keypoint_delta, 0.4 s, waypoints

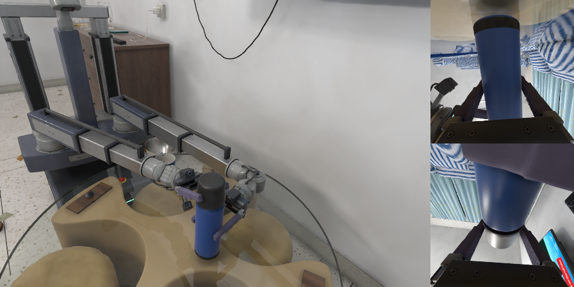R 17 416 470, 55 -41 -73, 80 0 60, 72. L 8 540 464, -67 11 -74, 74 0 -67, 72. Camera 1097, 3 51 86, 100 -6 0

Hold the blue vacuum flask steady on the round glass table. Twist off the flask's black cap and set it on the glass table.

R476500475577498541521499564 L500500500493499505506499494
